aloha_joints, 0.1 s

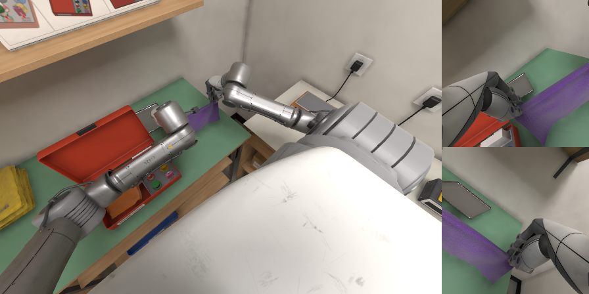R joints 5 48 -16 119 25 -65 35, 580 -395 142, 11 0 -99, 99 1 11, 0, tips 17 40 134, 25 53 135, 7 52 135, -11 47 61. L joints 51 4 -73 92 6 -95 88, 576 -158 143, 11 0 -99, -99 -1 -11, 0, tips 17 -43 135, 27 -56 136, 6 -55 135, -11 -46 60. Torso joints 889. Base. Head -40 60. Camera 107 -46 711, 39 -32 -86, -64 -77 0
[0.898, 0.062, -1.281, 1.604, 0.099, -1.660, 1.535, 0.00, 0.017, -0.043, 0.135, 0.027, -0.056, 0.136, 0.006, -0.055, 0.135, -0.011, -0.046, 0.060, 0.085, 0.839, -0.272, 2.070, 0.433, -1.141, 0.615, 0.00, 0.017, 0.040, 0.134, 0.025, 0.053, 0.135, 0.007, 0.052, 0.135, -0.011, 0.047, 0.061, 0.889, 0.000, 0.000, 0.000, -0.695, 1.040]

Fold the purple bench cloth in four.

[0.920, 0.071, -1.268, 1.606, 0.094, -1.662, 1.523, 0.00, 0.019, -0.063, 0.128, 0.023, -0.045, 0.132, 0.006, -0.047, 0.131, -0.011, -0.046, 0.060, 0.115, 0.841, -0.269, 2.070, 0.434, -1.152, 0.619, 0.00, 0.018, 0.056, 0.128, 0.023, 0.046, 0.132, 0.006, 0.044, 0.131, -0.011, 0.046, 0.061, 0.889, 0.000, 0.000, 0.000, -0.694, 1.040]
